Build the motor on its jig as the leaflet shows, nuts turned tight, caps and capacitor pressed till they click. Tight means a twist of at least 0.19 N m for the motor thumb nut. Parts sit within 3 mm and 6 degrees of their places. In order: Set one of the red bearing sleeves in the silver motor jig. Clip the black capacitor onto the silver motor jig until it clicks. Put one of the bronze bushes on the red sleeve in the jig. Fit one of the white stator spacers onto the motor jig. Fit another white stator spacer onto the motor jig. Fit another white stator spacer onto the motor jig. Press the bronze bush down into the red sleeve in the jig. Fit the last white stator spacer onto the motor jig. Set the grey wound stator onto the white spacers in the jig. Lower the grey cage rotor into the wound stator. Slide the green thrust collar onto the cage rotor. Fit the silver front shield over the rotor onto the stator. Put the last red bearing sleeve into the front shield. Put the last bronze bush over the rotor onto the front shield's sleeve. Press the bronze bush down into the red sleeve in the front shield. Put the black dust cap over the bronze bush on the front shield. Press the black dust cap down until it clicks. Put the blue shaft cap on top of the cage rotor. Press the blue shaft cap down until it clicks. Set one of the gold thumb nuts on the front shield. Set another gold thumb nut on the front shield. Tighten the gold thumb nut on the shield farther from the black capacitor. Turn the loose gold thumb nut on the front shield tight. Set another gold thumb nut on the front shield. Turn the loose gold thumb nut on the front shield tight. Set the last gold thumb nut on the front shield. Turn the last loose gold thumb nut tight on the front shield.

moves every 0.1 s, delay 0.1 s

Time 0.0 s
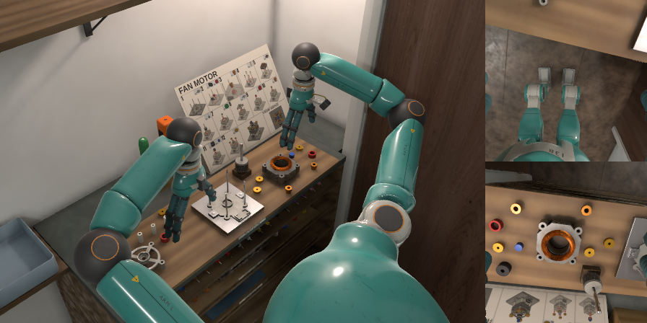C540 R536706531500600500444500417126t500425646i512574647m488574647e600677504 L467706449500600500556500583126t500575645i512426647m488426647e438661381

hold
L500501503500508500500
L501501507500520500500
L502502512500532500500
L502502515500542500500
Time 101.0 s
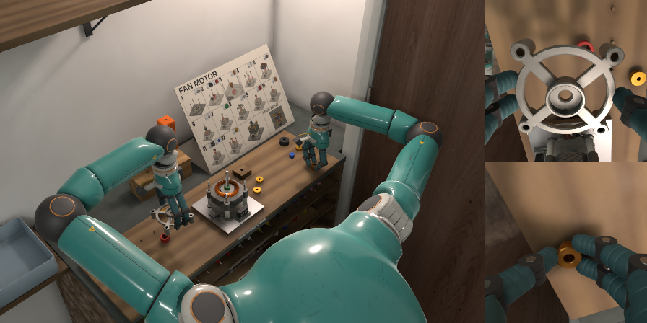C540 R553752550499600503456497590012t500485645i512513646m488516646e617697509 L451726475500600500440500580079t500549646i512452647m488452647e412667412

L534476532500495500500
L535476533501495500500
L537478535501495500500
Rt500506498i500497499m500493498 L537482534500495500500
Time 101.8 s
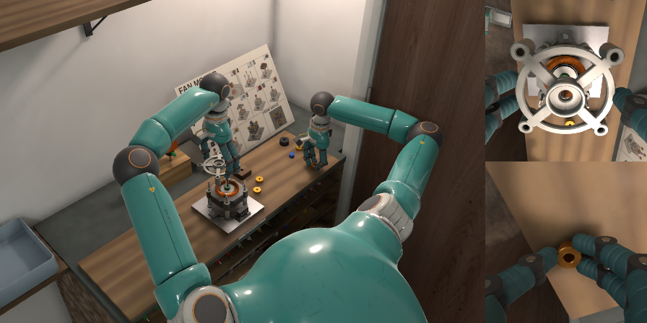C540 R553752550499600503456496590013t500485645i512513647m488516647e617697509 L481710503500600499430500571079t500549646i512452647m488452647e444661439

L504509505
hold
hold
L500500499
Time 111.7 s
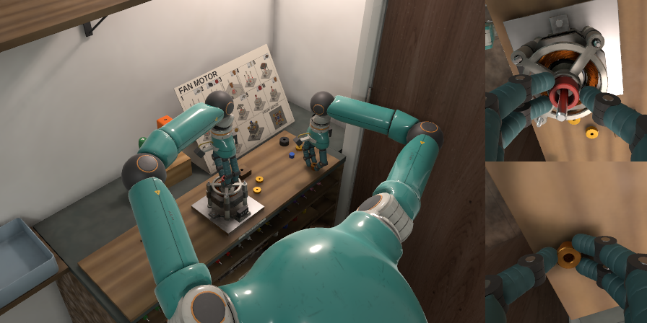C540 R553752550499600503456496590013t500485645i512513647m488516646e617697509 L483726506503600496449505586024t500521645i512481647m488479646e444670443

Lt500501500i500497500
Lt500501500
R499498499
R495489497 L500495500
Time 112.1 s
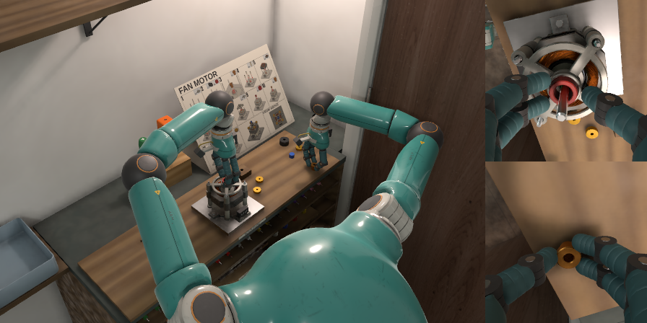C540 R553752550499600503456497590013t500485645i512513647m488516646e617697509 L483726506503600496449505586027t500522645i512479647m488478646e444670443

R488479493 L500488500
R477474485 L498481499500499500500
R466472478 L494479498500496500500t500502500i500498500m500498500
R460472474 L482483495500490500500
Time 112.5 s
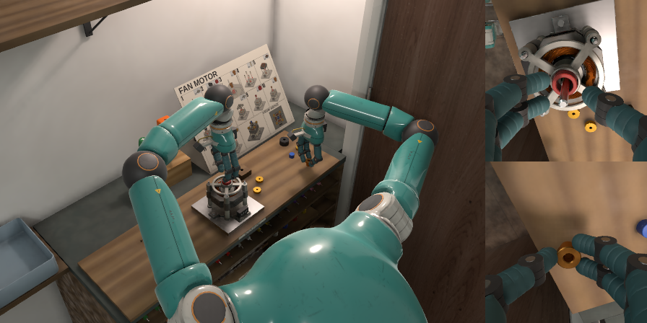C540 R546744545498600503456496590013t500485645i512513647m488516646e614697510 L483720505503600496448505585027t500523645i512478647m488478646e445668443

R458474473 L470489491500483501500
R458476473e467493513 L459498488499477501500t500501500
R458476472e465481511 L454506486500474501500
R458476472e465475508 L452513485500473501500e468498475
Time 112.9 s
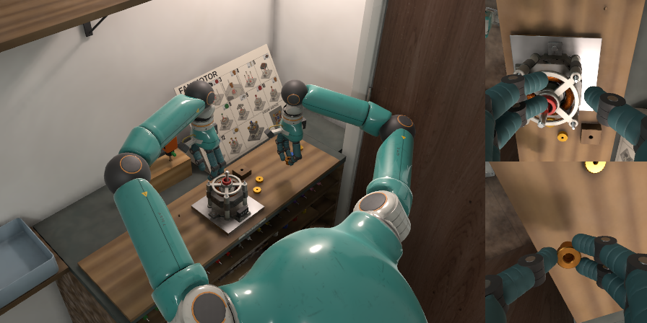C540 R528733534498600503456496590013t500485645i512513647m488516646e600697517 L469717501503600497427504568031t500524645i512477647m488476647e437665437

R457478472e462477507 L453515485500473501500
R457478473e459477505 L454516486500473500500
R457479472 L454519486500473500500
R457478472 L454519486500474501500
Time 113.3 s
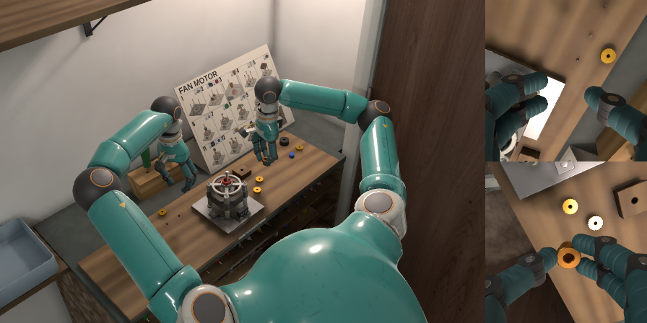C540 R507722520498600503456497590013t500485645i512513647m488516646e579685520 L447725494504600499404504529031t500525645i512476647m488476647e421666424

R458480472 L455521486500475501500
R459480474 L457520487500475500500
R461482475e466462487 L461519488500477500500e489505489
R469486480e477458485 L470515491500483500500e489506486
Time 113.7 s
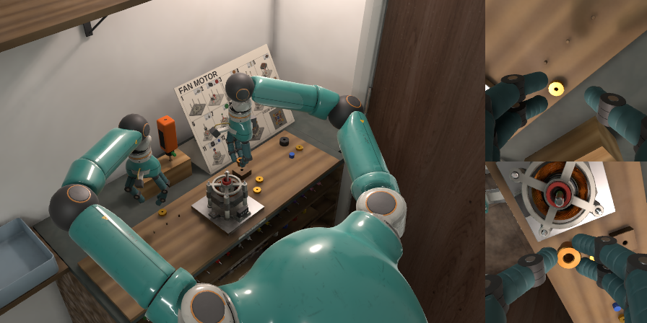C540 R489714509499600502456497590013t500485645i512513647m488516646e561677517 L428734489504600500400504493031t500525645i512476647m488476647e413669416

R480488486e483475489 L479509493500488501500
R490494493i500496498m500493498e490493496 L489504497500494501500
R497500499500500500500 L497504499500498500500
hold
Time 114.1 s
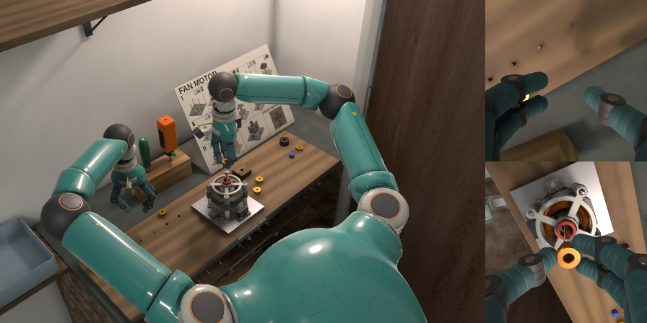C540 R484711505499600503456497590013t500485645i512513647m488516646e556671514 L422736487503600500402503482031t500525645i512476647m488476647e411671413

hold
hold
hold
R500508500500500499500
R500515500501500498500
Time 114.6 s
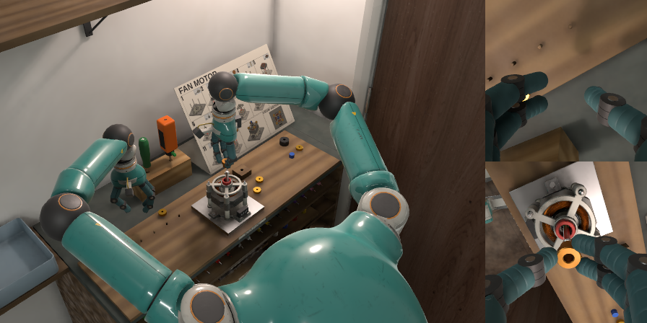C540 R484711505498600503456497590013t500485645i512513647m488516647e556671514 L422736487504600501402504481031t500525645i512476647m488476647e411671413

R500516500
R500510500
R501505500
hold
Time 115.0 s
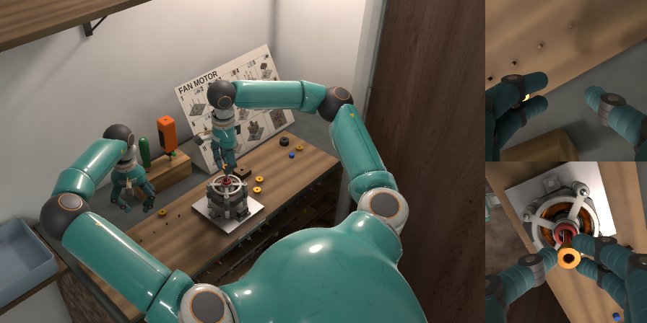C540 R484717505500600504456497590013t500485645i512513647m488516647e556674515 L422736487504600501402504482031t500525645i512476647m488476647e411670413

hold
hold
R499506499
R499511499
R499514499
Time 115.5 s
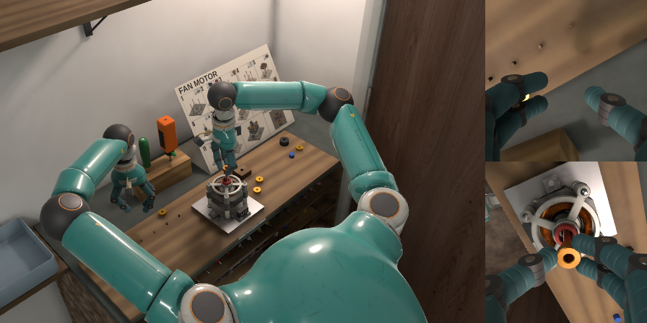C540 R484718505500600504456497590013t500485645i512513647m488516647e556674515 L423736487504600501402504482031t500525645i512476647m488476647e411670413

R500512499
R500510499
R500508500
R500506500
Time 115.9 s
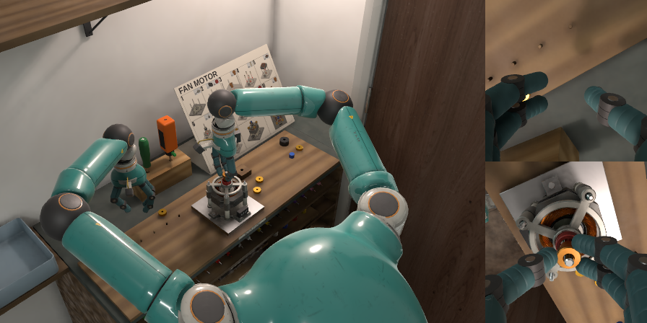C540 R484723505500600504456497590013t500485645i512513647m488516647e556677516 L423736487504600501402504482031t500525645i512476647m488476647e411670413

hold
Rt500507497m500492497
Rt500508497i500495499
Rt500507498i500496499m500493498
Rt500502500i500499500m500498500
R500502501t500499500i500501500m500501500
Rt500498500i500502500m500502500
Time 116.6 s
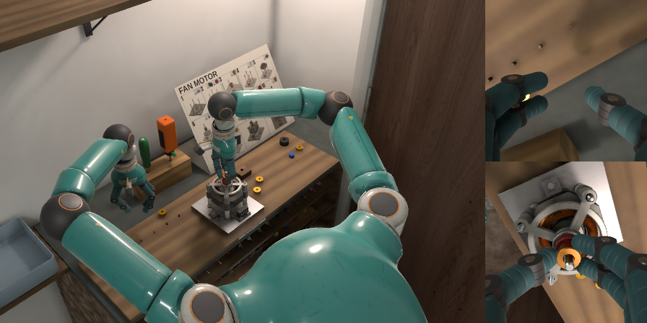C540 R484724505500600504456497590014t500484646i512513647m488516647e556677516 L423736487504600501402504482031t500525645i512476647m488476647e411671413

R500500500t500497500i500504500m500504500
R500492500500500499500t500497500
R501485499i500503500
R504488491i500503500
